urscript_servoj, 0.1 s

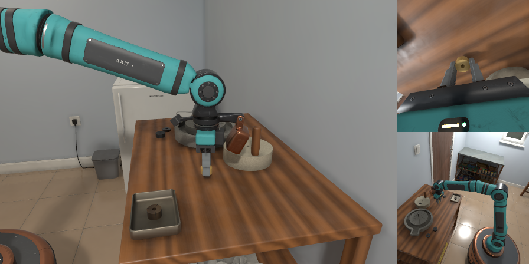R joints 17 17 93 0 70 9, 779 -214 827, 0 0 -100, 43 90 0, 30. Camera 537 -803 1185, 32 87 -37, 94 -35 -1
servoj([0.2881, 0.2902, 1.6247, -0.0029, 1.2177, 0.1539])
rq_move(185)

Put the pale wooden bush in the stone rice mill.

servoj([0.2699, 0.2733, 1.5559, -0.0022, 1.3058, 0.1715])
rq_move(208)
